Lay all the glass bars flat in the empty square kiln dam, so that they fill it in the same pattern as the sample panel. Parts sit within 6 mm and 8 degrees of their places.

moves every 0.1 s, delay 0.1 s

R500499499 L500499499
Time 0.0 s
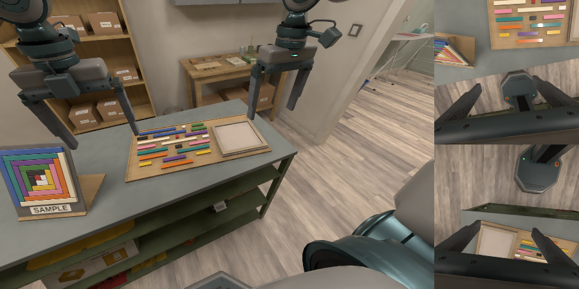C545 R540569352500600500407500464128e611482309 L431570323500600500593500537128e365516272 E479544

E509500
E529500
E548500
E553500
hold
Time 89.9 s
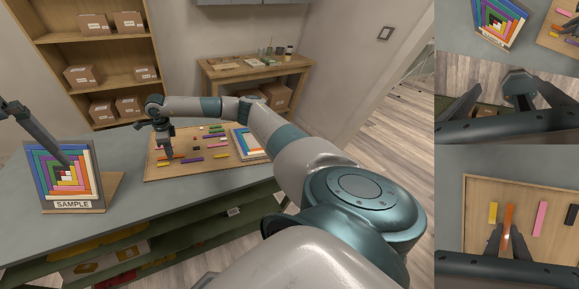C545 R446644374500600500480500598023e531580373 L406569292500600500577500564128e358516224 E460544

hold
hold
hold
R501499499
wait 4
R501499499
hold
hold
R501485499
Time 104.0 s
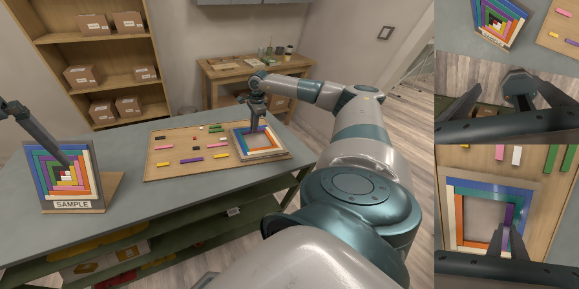C545 R548637415508600502479500598017e606564357 L406569292500600500577500564128e357516224 E460544

R499502500499500504500
R499502501499500506500
R499502502499500506500
hold
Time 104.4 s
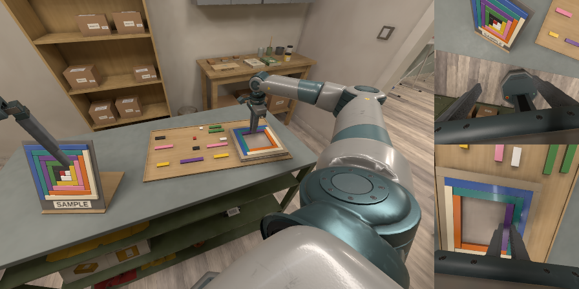C545 R547639415504600501479500598017e606564356 L406569292500600500577500564128e357516224 E460544

R499500500500500503500
hold
hold
hold
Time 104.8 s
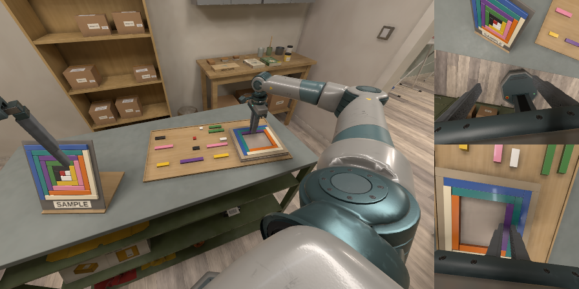C545 R547639416500600500480500598017e607564356 L406569292500600500577500564128e357516224 E460544

R500498499500500500510
R500498499500500500506
hold
R500499499
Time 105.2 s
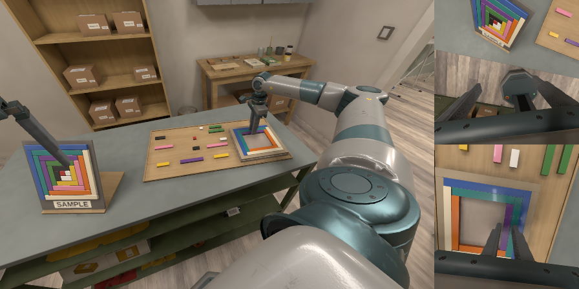C545 R547639416500600500480500598023e607564356 L406569292500600500577500564128e357516224 E460544

hold
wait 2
R495487495
R487477490
R473474482
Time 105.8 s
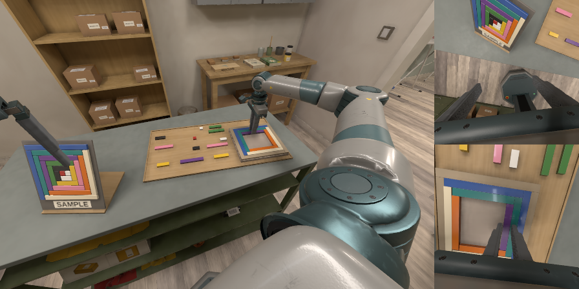C545 R546638416500600500480500598023e607564356 L406569292500600500577500564128e357516224 E460544

R460480474e486500510
R449489468e481503513
R442495464e474505517
R439498462
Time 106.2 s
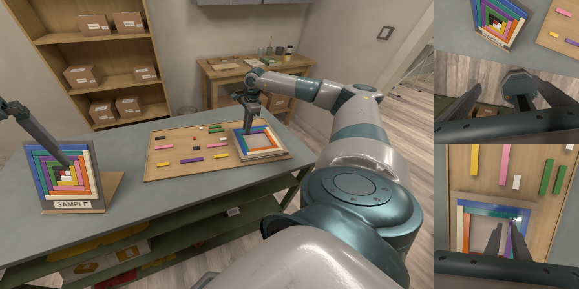C545 R535633409500600500480500598023e605564358 L406569292500600500577500564128e357516224 E460544

R437498461
R437498461
R437498460
R437499460
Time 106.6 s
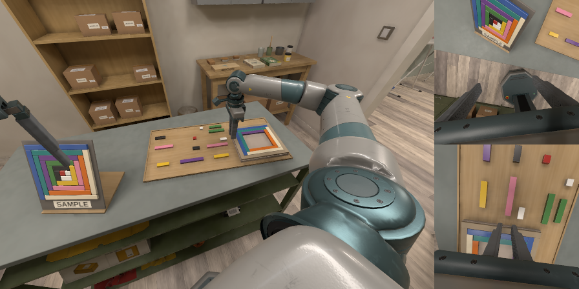C545 R516632397501600500480500598023e596566363 L406569292500600500577500564128e357516224 E460544

R436499460
R437499461
R436499461
R437499461e442509517
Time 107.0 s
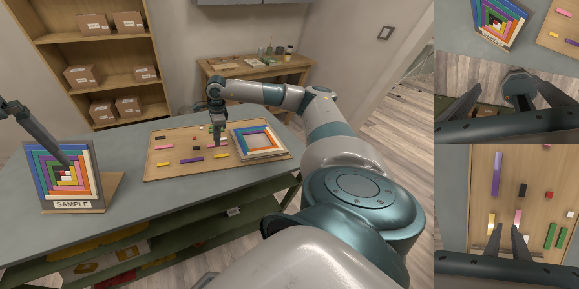C545 R497632386500600500480500598023e582570369 L406569292500600500577500564128e358516224 E460544

R437500461
R441505463
R448512467
R463518476
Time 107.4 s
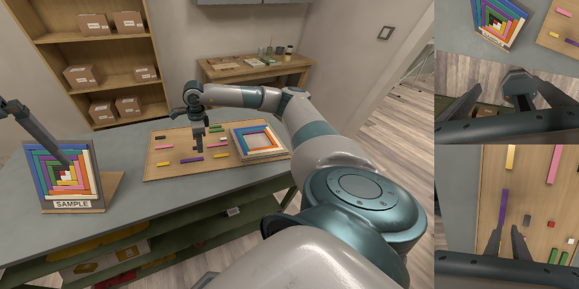C545 R479633374501600500480500598023e565573373 L406569292500600500577500564128e358515224 E460544

R477520485
R490515492
hold
hold
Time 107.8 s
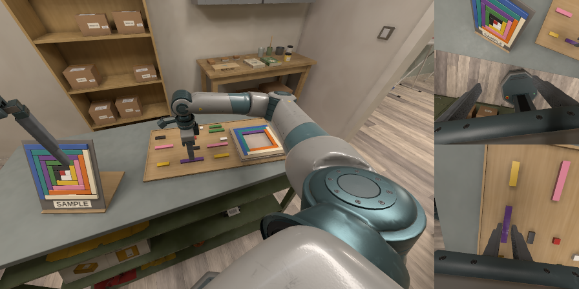C545 R471638370501600500480500598023e556577374 L406569292500600500577500564128e358515224 E460544

hold
hold
R500503499
R500508498
R501511498
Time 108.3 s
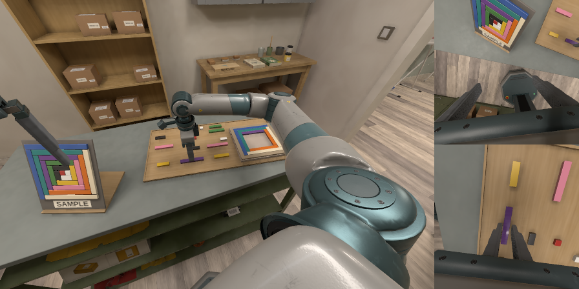C545 R471639370500600500480500598023e555577374 L406569292500600500577500564128e358515224 E460544

R501512498
R501509499
hold
hold
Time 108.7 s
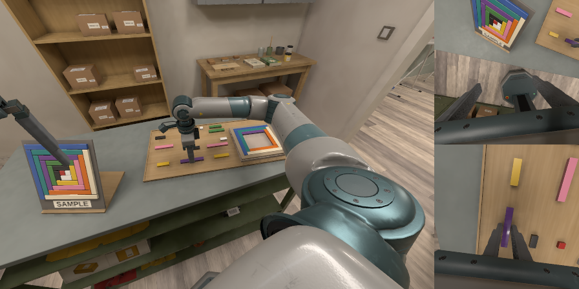C545 R471643369500600500480500598023e556579374 L406569292500600500577500564128e358516224 E460544

R500499499500500500478
hold
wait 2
R500499499
hold
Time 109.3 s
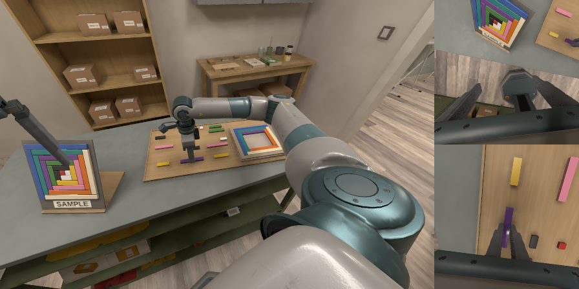C545 R471643369500600500480500598016e556579374 L406569292500600500577500564128e358516224 E460544

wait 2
R500484499
R502471499500501500500
R510462503500508500500
R521464507499516500500
R532475512498523500500
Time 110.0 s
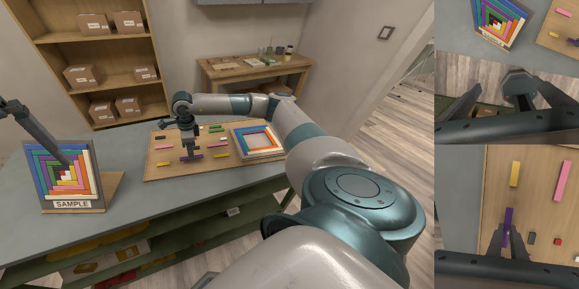C545 R472636370500600500483500599016e558576374 L406569292500600500577500564128e358515224 E460544

R540485515498526499500
R545494517498528499500
R547497517498528499500
R547499518498528499500
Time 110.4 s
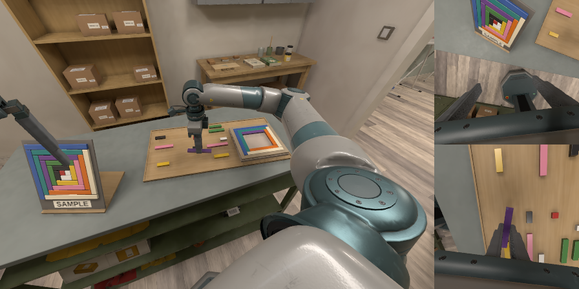C545 R482631374500600498506502600016e566573373 L406569292500600500577500564128e358516224 E460544

R547499518498528498500
R548499518498528498500
R548498518499528498500
R548498518499528497500
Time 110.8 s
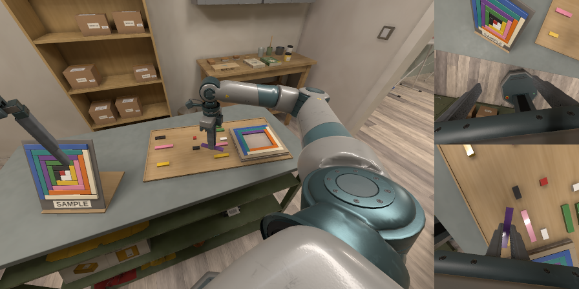C545 R498631381501600495539504592016e583571369 L406569292500600500577500564128e358516224 E460544

R547498517499528497500
R547498517499528497500
R547499518499528498500e532487485
R547499518499528498500
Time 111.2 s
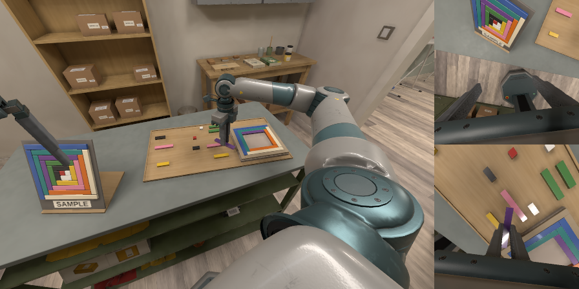C545 R510631386502600494561504579016e591569365 L406569292500600500577500564128e358516224 E460544

R547499518499528497500
R548499517498528497500
R547499517498528497500
R544498517499528497500
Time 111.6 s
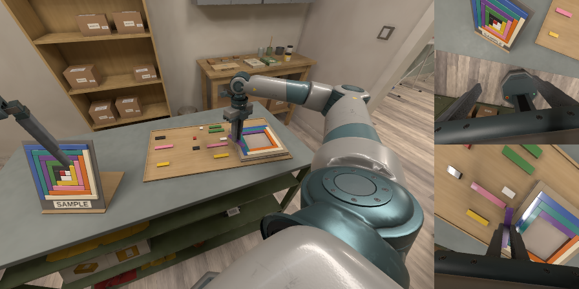C545 R526632392502600491584503555016e602565359 L406569292500600500577500564128e357516224 E460544

R539499514499527497500
R528503510501524497500
R518507506502520498500
R508507502502514498500
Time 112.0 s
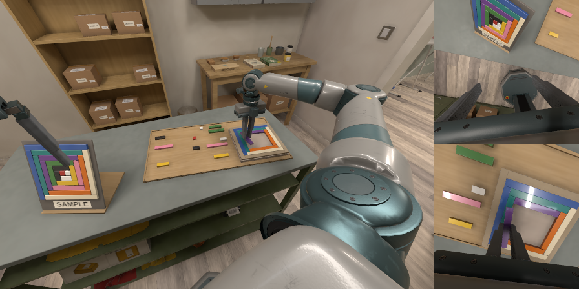C545 R537632397502599490595502532016e607563356 L406569292500600500577500564128e357516224 E460544

hold
R501501499501503500500
hold
hold
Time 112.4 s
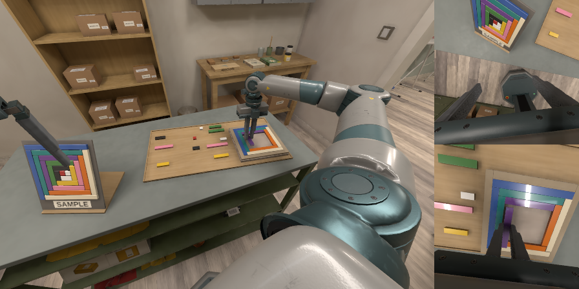C545 R539634397502600491598500520016e608563355 L406569292500600500577500564128e357516224 E460544

hold
R498501499
R497505499501501500500
R497508499
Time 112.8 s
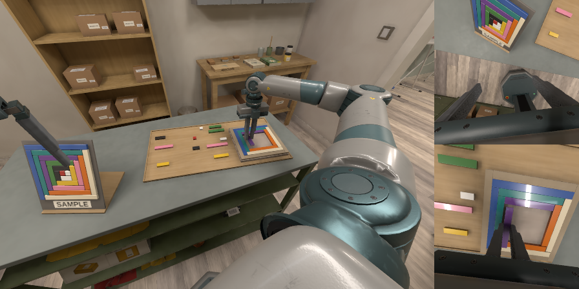C545 R539635398502600491598500521016e608563355 L406569292500600500577500564128e357516224 E460544

R498509500502501500500
R499507500
R499504501
R499502500502500501500
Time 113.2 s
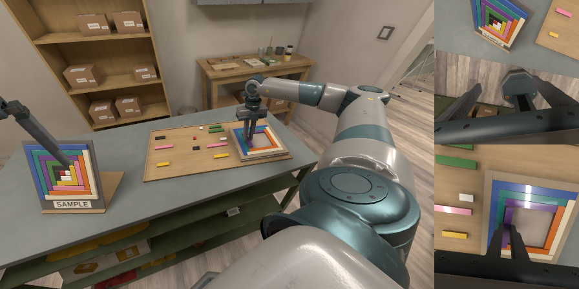C545 R538637398502600493598500520016e608564355 L406569292500600500577500564128e357516224 E460544

R499501499504500501500
R498502498506500501500
R497502498507500501500
hold
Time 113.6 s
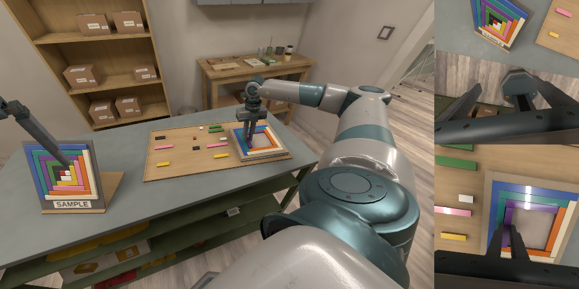C545 R538639398501600497598500520016e609564354 L406569292500600500577500564128e357516224 E460544

hold
R499499499501500501500
hold
hold
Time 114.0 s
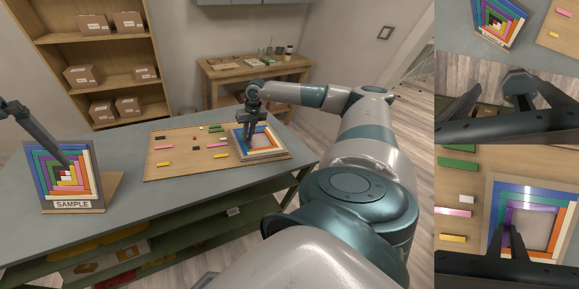C545 R537639398500600500598500520016e610563354 L406569292500600500577500564128e357516224 E460544

hold
R499499498500500500510
R499499498500500500506
hold
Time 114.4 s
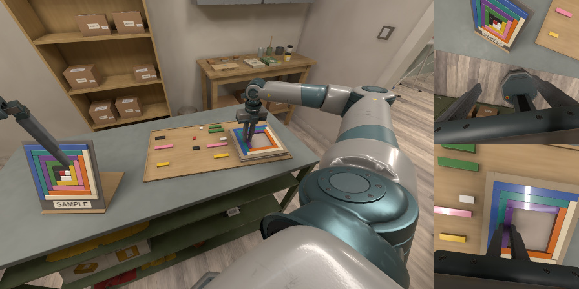C545 R537639398500600500598500520016e610563354 L406569292500600500577500564128e357516224 E460544

hold
hold
R501498499
hold
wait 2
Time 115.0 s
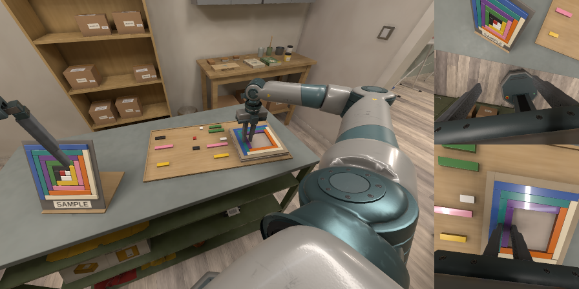C545 R537639398500600500598500520022e610563354 L406569292500600500577500564128e357516224 E460544

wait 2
R498487498501494500500
R495477498501488500500
R489475498500481500500
R484481498500477500500
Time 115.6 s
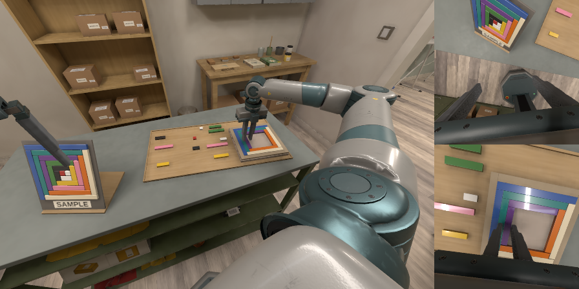C545 R537635398500600500596500526022e610563354 L406569292500600500577500564128e357516224 E460544

R480490497500475500500
R477495497500474500500
R476497497500474500500
R475498497500474500500
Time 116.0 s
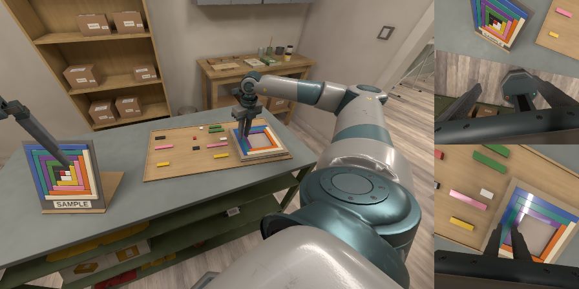C545 R530632397500600500585500553022e605564357 L406569292500600500577500564128e357516224 E460544

R475498497500474500500
R475499497500474500500
R475499496500474500500
R475499496500475500500e479505512
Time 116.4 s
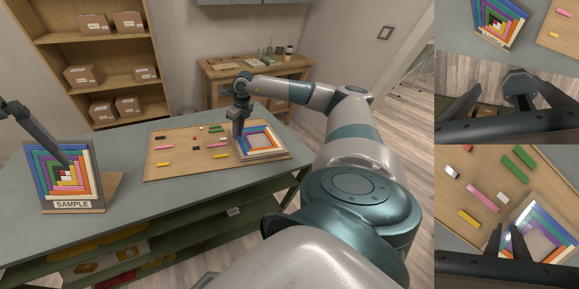C545 R523632397500600500570500572022e601566360 L406569292500600500577500564128e357516224 E460544

R475499496500475500500e479502512
R475499496501474500500e480503511
R475498497501474500500
R475499496501474500500
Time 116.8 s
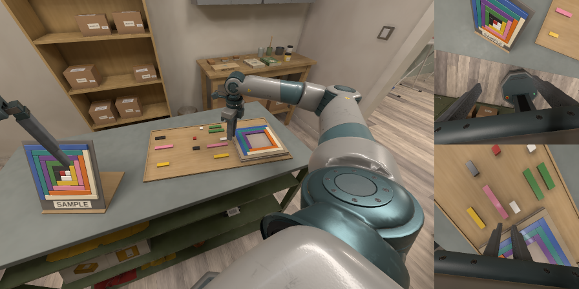C545 R516632396500600500548500588022e595567363 L406569292500600500577500564128e357516224 E460544

R475498497500474500500
R476498497500474500500
R476498497500474500500
R476500497500474500500
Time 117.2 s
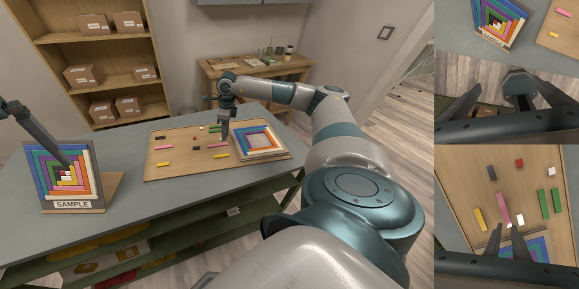C545 R508632395500600500519500598022e588569367 L406569292500600500577500564128e358516224 E460544

R477506497500475500500
R479513497500475500500
R485518497500478500500
R491520497500481500500
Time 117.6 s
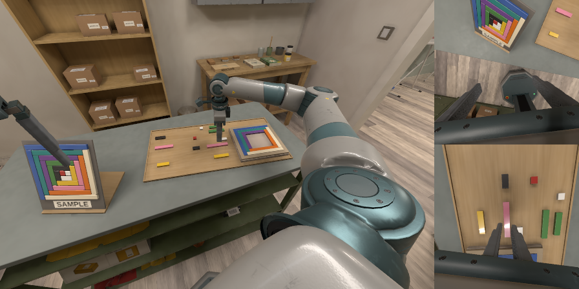C545 R502634395500600500495500600022e583570368 L406569292500600500577500564128e358516224 E460544

R496515498500487500500
hold
hold
hold
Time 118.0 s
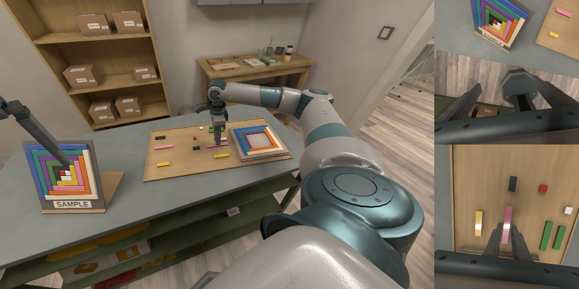C545 R500639395500600500481500598022e581573369 L406569292500600500577500564128e358516224 E460544

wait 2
R500503499
R500508499501499500500
R500511499
R500512499
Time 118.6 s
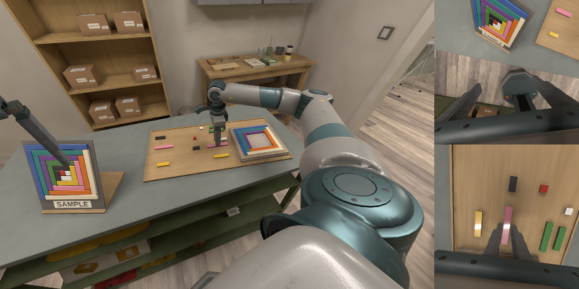C545 R500640395500600500481500598022e581573369 L406569292500600500577500564128e358516224 E460544

R500508499
hold
hold
R500500498500500500478
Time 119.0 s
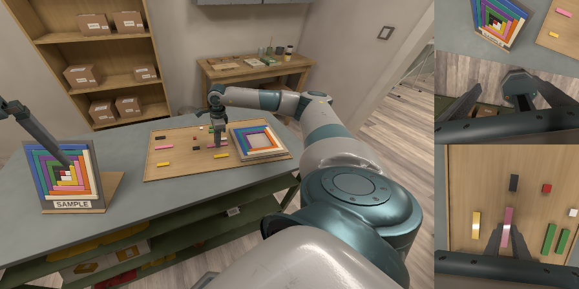C545 R500643395500600500480500598022e581574368 L406569292500600500577500564128e358516224 E460544

hold
hold
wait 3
R500484499
R503471498
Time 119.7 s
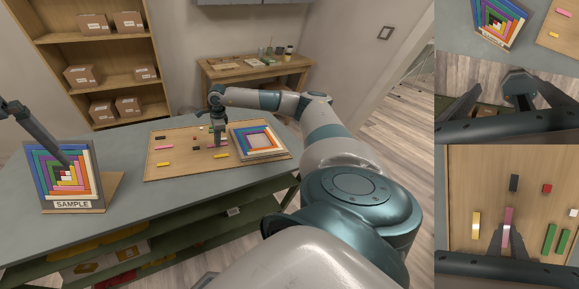C545 R500644395500600500480500598016e581574369 L406569292500600500577500564128e358516224 E460544

R516462498500500499500
R534464496500500498500
R554475494500500497500
R568485493501500496500
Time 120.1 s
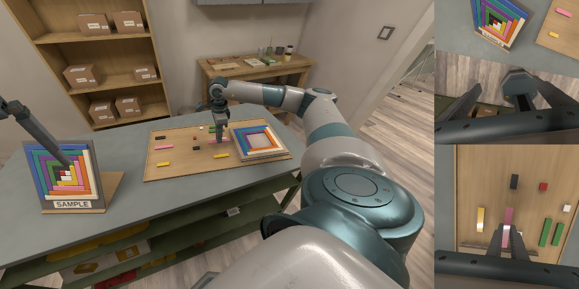C545 R506634394501600500480500598016e588569367 L406569292500600500577500564128e358516224 E460544

R576493492501500496500
R580496492501500495500
R580498492500500495500
R580498492500500495500
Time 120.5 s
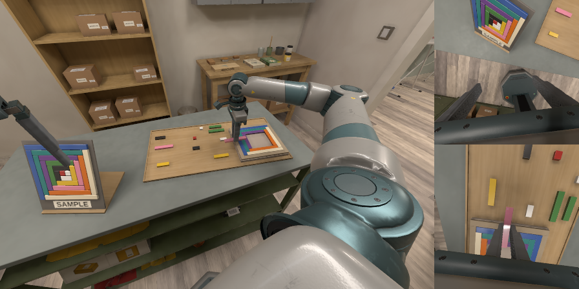C545 R528632393505600502480499598016e605564357 L406569292500600500577500564128e357516224 E460544

R575498492500500495500
R567499493501500496500
R548503495501500498500
R530507496500500500500
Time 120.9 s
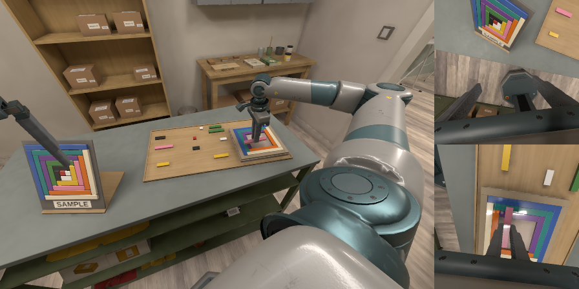C545 R548632391509600502480500598016e616559349 L406569292500600500577500564128e357516224 E460544

R514507498
hold
hold
hold
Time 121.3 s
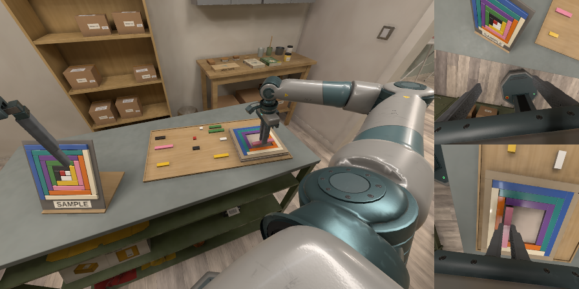C545 R555634391509600502480500598016e621556344 L406569293500600500577500564128e357516224 E460544

hold
R500502497
R500506496500500501500
R500509496
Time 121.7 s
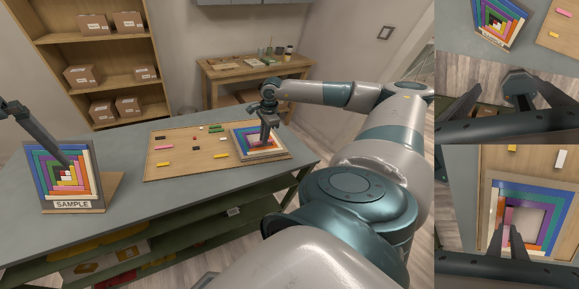C545 R555634391509600502480500598016e621556344 L406569292500600500577500564128e357516224 E460544

R499510497500500502500
hold
R498504498500500502500
R498502498500500503500
